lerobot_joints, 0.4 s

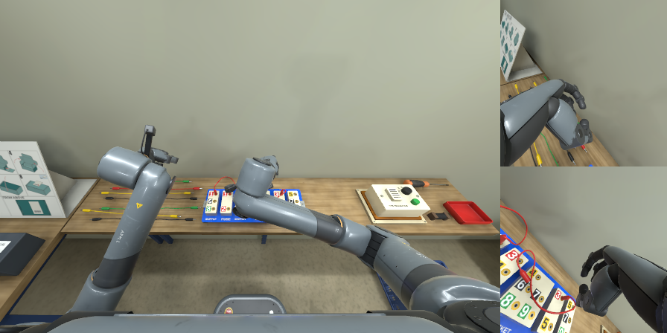R joints 32 26 -57 122 -7 -112 55, 489 -70 162, 10 -36 -93, 99 -1 11, 5, tips 17 31 107, 25 62 109, 6 44 75, -13 40 66. L joints 0 25 -10 137 -2 -90 103, 530 268 228, 59 -41 -70, -43 -89 16, 9, tips 17 -28 107, 26 -64 109, 6 -44 75, -13 -40 67. Torso joints 723. Base. Head 0 48. Camera 129 0 626, 67 0 -74, 0 -100 0
{"right_j1.pos": 32.3, "right_j2.pos": 26.2, "right_j3.pos": -57.4, "right_j4.pos": 121.6, "right_j5.pos": -7.3, "right_j6.pos": -112.4, "right_j7.pos": 55.0, "right_grip.pos": 5, "right_thumb_x.pos": 17.0, "right_thumb_y.pos": 31.3, "right_thumb_z.pos": 107.3, "right_index_x.pos": 25.3, "right_index_y.pos": 61.6, "right_index_z.pos": 109.3, "right_middle_x.pos": 5.6, "right_middle_y.pos": 43.6, "right_middle_z.pos": 74.8, "right_ring_x.pos": -13.1, "right_ring_y.pos": 40.1, "right_ring_z.pos": 66.3, "left_j1.pos": 0.2, "left_j2.pos": 24.9, "left_j3.pos": -9.9, "left_j4.pos": 137.0, "left_j5.pos": -2.2, "left_j6.pos": -89.8, "left_j7.pos": 102.8, "left_grip.pos": 10, "left_thumb_x.pos": 17.4, "left_thumb_y.pos": -28.1, "left_thumb_z.pos": 107.4, "left_index_x.pos": 25.5, "left_index_y.pos": -64.4, "left_index_z.pos": 108.9, "left_middle_x.pos": 5.6, "left_middle_y.pos": -43.7, "left_middle_z.pos": 74.6, "left_ring_x.pos": -13.1, "left_ring_y.pos": -40.0, "left_ring_z.pos": 66.8, "t1.pos": 722.7, "forward.pos": 0.0, "left.pos": 0.0, "turn_left.pos": 0.0, "pan.pos": -0.1, "tilt.pos": 47.9}

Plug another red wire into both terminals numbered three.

{"right_j1.pos": 34.0, "right_j2.pos": 14.9, "right_j3.pos": -64.2, "right_j4.pos": 106.0, "right_j5.pos": -11.4, "right_j6.pos": -114.3, "right_j7.pos": 65.7, "right_grip.pos": 5, "right_thumb_x.pos": 17.1, "right_thumb_y.pos": 31.2, "right_thumb_z.pos": 107.3, "right_index_x.pos": 25.3, "right_index_y.pos": 61.6, "right_index_z.pos": 109.3, "right_middle_x.pos": 5.6, "right_middle_y.pos": 43.7, "right_middle_z.pos": 75.4, "right_ring_x.pos": -13.3, "right_ring_y.pos": 40.4, "right_ring_z.pos": 66.0, "left_j1.pos": 0.3, "left_j2.pos": 24.9, "left_j3.pos": -9.9, "left_j4.pos": 137.0, "left_j5.pos": -2.1, "left_j6.pos": -89.9, "left_j7.pos": 102.8, "left_grip.pos": 10, "left_thumb_x.pos": 17.5, "left_thumb_y.pos": -28.0, "left_thumb_z.pos": 107.4, "left_index_x.pos": 25.8, "left_index_y.pos": -64.4, "left_index_z.pos": 108.9, "left_middle_x.pos": 5.6, "left_middle_y.pos": -43.7, "left_middle_z.pos": 74.7, "left_ring_x.pos": -13.1, "left_ring_y.pos": -40.0, "left_ring_z.pos": 66.9, "t1.pos": 721.8, "forward.pos": 0.0, "left.pos": 0.0, "turn_left.pos": 0.0, "pan.pos": -0.1, "tilt.pos": 47.9}
